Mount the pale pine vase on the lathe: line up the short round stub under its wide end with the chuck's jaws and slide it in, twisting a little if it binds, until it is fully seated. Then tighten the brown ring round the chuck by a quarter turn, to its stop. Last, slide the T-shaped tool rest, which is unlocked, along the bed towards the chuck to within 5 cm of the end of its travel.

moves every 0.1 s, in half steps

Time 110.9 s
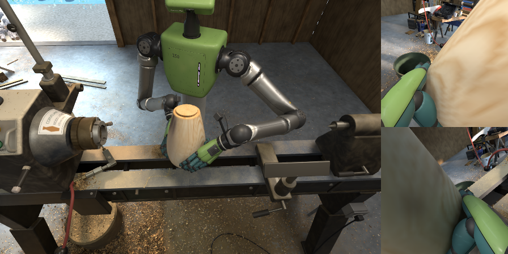C550 R494683378567546441432505427096t506465606i517634603m503631607r487625609l470621589e431710476 L504680368452573548566493575096t506534607i518366603m502369608r487374609l470379589e617665402

hold
R522478485 L480496527
R520464483 L477482526
R513452478501500508500 L470468518493506495500
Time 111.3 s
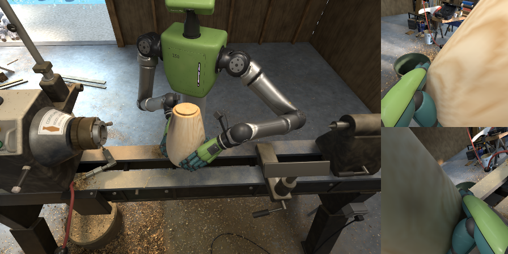C550 R493680377567545441432505427096t506465606i517634603m503631607r487625609l470621589e432710475 L503677368452573548566493575096t506534607i518366603m502369608r487374609l470379589e616665401

R502446469497504510500 L459462508487510496500
R490450461494510513500 L445464498483516496500
R481458456488514514500 L436472493480520499500
R478466457486516514500 L432480494476522501500
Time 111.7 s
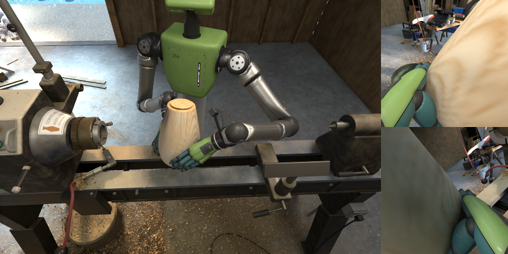C550 R487673372560542432426497432096t506465606i517634603m503631607r487625609l470621589e432709471 L497669363454576546571501570096t506534607i518366603m502369608r487374609l470379589e607667392

R476474459486518514500 L433488496474522502500
R474476461486518516500 L431490500474522504500
R475476465486520518500 L434492504475522506500
R477476469486520518500 L435494510475522506500
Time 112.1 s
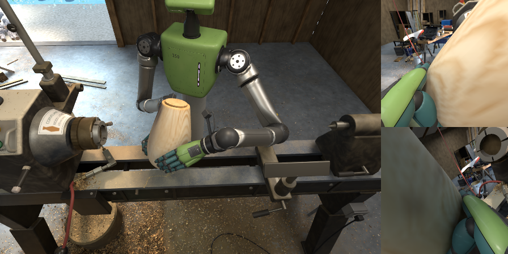C550 R478670367547536419419483445096t506465606i517634603m503631607r487625609l470621589e431709472 L486665356455579541580516558096t506534607i518366603m502369608r487374609l470379589e595671386

R480476471488520518500 L437496513477522507500
R480474475491520520500 L440496517479522509500
R482474476491520522500 L445496522479520509500
R483474480491520522500 L445496526479520511500
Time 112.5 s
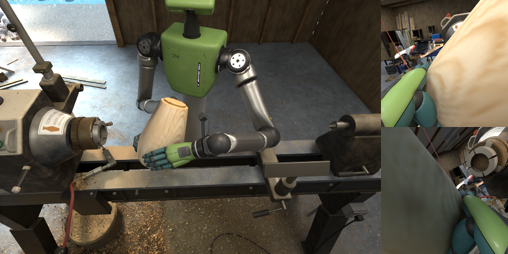C550 R469667365530528409414466462096t506465606i517634603m503631607r487625609l470621589e431710474 L476662354451579537585533542096t506534607i518366603m502369608r487374609l470379589e586673382

R483472482493522523500 L446496528480520513500
R488470486495522523500 L450496532482520513500
R490468487498522525500 L452496533482520515500
R490470487500522524500 L455496537484520514500
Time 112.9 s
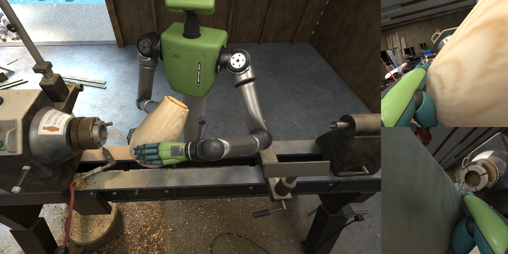C550 R463663366513522403416451478096t506465606i517634603m503631607r487625609l470621589e430710475 L469658354445575537583549526096t506534607i518366603m502369608r487374609l470379589e578676381

R492470489500522524500 L457496539486518516500
R495470491501522524500 L459496540488518516500
R495470491503522524500 L461498540488518516500
R495472491503522524500 L461498540488516518500
